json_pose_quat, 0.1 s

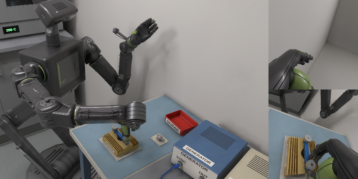R 533 -198 73, 0 0 -100, -54 84 0, 23, tips 16 28 124, 24 66 125, 6 65 125, -10 43 56, -22 42 51. L 418 144 393, 45 -83 33, -48 -53 -69, 96, tips 15 12 123, 21 -106 124, 4 -106 125, -13 -107 122, -28 -104 102. Base. Camera 861 -874 756, -35 78 -52, 90 44 5
{"right": {"position": [0.533, -0.198, 0.073], "rotation": [0.002, -0.281, 0.960, -0.001], "gripper": 0.023, "thumb": [0.016, 0.028, 0.124], "index": [0.024, 0.066, 0.125], "middle": [0.006, 0.065, 0.125], "ring": [-0.010, 0.043, 0.056], "little": [-0.022, 0.042, 0.051]}, "left": {"position": [0.418, 0.144, 0.393], "rotation": [0.103, 0.336, -0.473, 0.808], "gripper": 0.096, "thumb": [0.015, 0.012, 0.123], "index": [0.021, -0.106, 0.124], "middle": [0.004, -0.106, 0.125], "ring": [-0.013, -0.107, 0.122], "little": [-0.028, -0.104, 0.102]}, "base": [0.000, 0.000, 0.000]}

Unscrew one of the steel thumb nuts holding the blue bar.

{"right": {"rotation": [-0.001, -0.280, 0.960, -0.003], "gripper": 0.033, "thumb": [0.015, 0.023, 0.124], "index": [0.024, 0.071, 0.125], "middle": [0.006, 0.072, 0.125], "ring": [-0.010, 0.041, 0.060], "little": [-0.022, 0.041, 0.054]}}
